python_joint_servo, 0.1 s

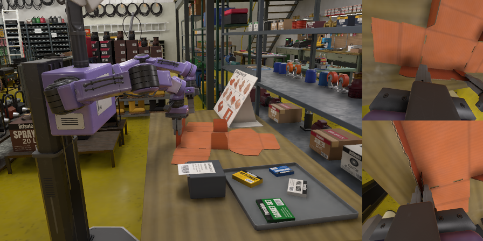R joints 103 9 73 94 -51 -88 29, 432 55 66, 0 1 -100, 98 -22 -1, 9. L joints 113 65 67 109 -51 -89 63, 492 260 110, 7 -17 -98, -8 -98 17, 0. Torso joints 681. Base. Camera 526 -1191 486, -6 96 -28, 100 5 -3
right.servo_j([1.803, 0.155, 1.277, 1.632, -0.891, -1.541, 0.514])
right.gripper.move(0.009)
left.servo_j([1.966, 1.129, 1.163, 1.899, -0.886, -1.557, 1.099])
left.gripper.move(0.000)
torso.move(0.681)
base.move(0.000, 0.000, 0.000)

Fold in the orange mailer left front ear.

right.servo_j([1.796, 0.141, 1.263, 1.617, -0.898, -1.541, 0.525])
right.gripper.move(0.004)
left.servo_j([2.041, 1.356, 1.131, 2.086, -0.986, -1.676, 1.143])
torso.move(0.680)
